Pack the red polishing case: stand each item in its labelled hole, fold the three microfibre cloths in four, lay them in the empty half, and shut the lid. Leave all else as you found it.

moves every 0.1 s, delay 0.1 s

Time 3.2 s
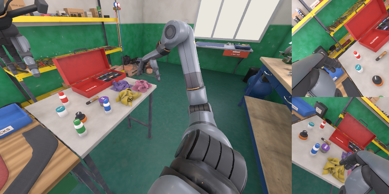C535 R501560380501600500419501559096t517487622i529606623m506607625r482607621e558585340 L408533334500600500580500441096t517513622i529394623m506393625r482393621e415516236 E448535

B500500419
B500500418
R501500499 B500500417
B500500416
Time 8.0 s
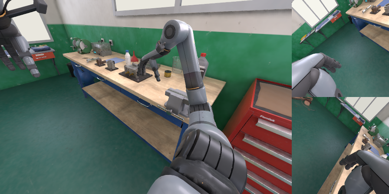C535 R500560380501600500419501559096t517487622i529606623m506607625r482607621e558585340 L408533334500600500580500441096t517513622i529394623m506393625r482393621e415516235 E448535

B502500500
hold
hold
hold
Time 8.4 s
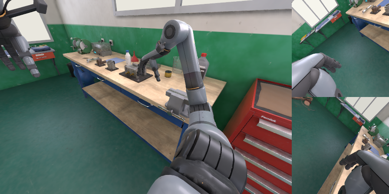C535 R500560380501600500419501559096t517487622i529606623m506607625r482607621e558585341 L408533334500600500580500441096t517513622i529394623m506393625r482393621e415516235 E448535

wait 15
E509501
E533504
E565509
E597513
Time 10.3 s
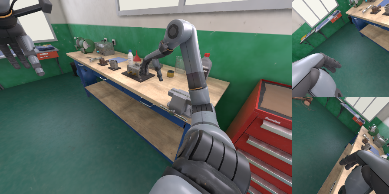C536 R512560380501600500424501565096t517487622i529606623m506607625r482607621e566585336 L416533341500600500576500435096t517513622i529394623m506393625r482393621e416516242 E452536

E620516
E630517
E625517
E604514
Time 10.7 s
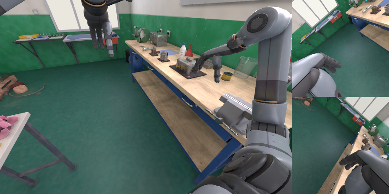C540 R583559356500600500466501594096t517487622i529606623m506607625r482607621e609583291 L481532369500600500534500406096t517513622i529394623m506393625r482393621e432514283 E482540

E572510
hold
hold
hold
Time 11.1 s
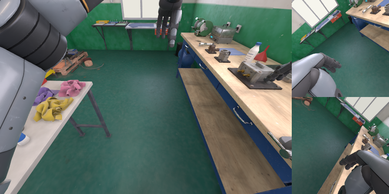C542 R618558324500600499497501600096t517487622i529606623m506607625r482607621e623583255 L524531369500600500503500400096t517513622i529394623m506393625r482393621e452514302 E500542

hold
hold
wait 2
R500498500 L500498500
R500494500e500494500 L500494500e500494500
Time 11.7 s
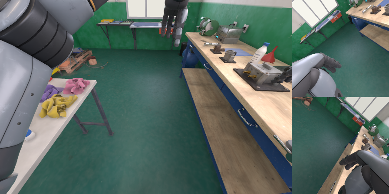C542 R619557324500600499497501600096t517487622i529606623m506607625r482607621e623582254 L525531368500600500503500400096t517513622i529394623m506393625r482393621e452514302 E500542

R500487500e500488500 L500487500e499487500
R499481499e500482500 L499481499e499481500
R499477499e501478500 L499477499e501479499
R500475500e501476501 L500475500e502479499
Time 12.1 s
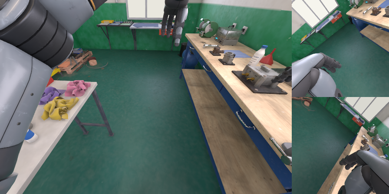C542 R618557324500600499497501600096t517487622i529606623m506607625r482607621e623582255 L525530368500600500503500400096t517513622i529394623m506393625r482393621e452513302 E500542

R500477500e501477501 L500477500e502479499
R500481500e500481500 L500481500e500480500
R500482500e499482500 L500481500e499481500
R500480500e500481500 L500480500e500480500
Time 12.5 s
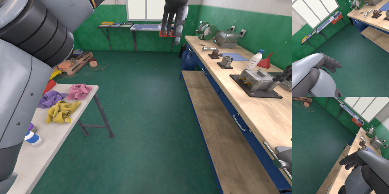C542 R618556324500600499497501600096t517487622i529606623m506607625r482607621e623581255 L525529368500600500503500400096t517513622i529394623m506393625r482393621e453513302 E500542

R499479500e500480500 L499480500e500480500
R499480500e500480500 L500480500e500481500
R500481500e500481499 L500481500e499481501
R500480500e500480500 L500480500e500479500
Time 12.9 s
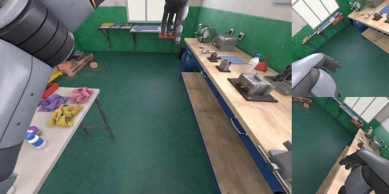C542 R618556324500600499497501600096t517487622i529606623m506607625r482607621e623581255 L525529368500600500503500400096t517513622i529394623m506393625r482393621e453513302 E500542

R500480499e500480500 L500480500e500479500
R500479499e500480500 L500479499e500480500
R500481500e500481500 L499481499e499481501
R500486500e499485498 L499486500e497482502
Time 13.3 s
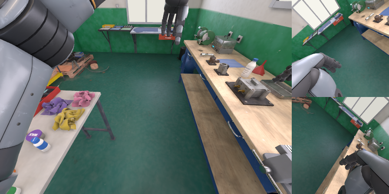C542 R619556324500600499497501600096t517487622i529606623m506607625r482607621e623581255 L525529368500600500502500400096t517513622i529394623m506393625r482393621e453513302 E500542

R499492500e499491498 L500492501e497488501
hold
R500500500 L500500500
hold
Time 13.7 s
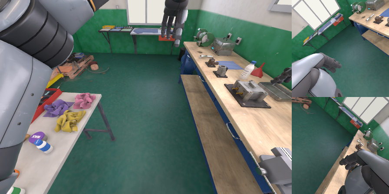C542 R618558324500600499497501600096t517487622i529606623m506607625r482607621e623583254 L525531369500600500503500400096t517513622i529394623m506393625r482393621e452514302 E500542

hold
hold
hold
R498499501501498499500
R497500503501495498500
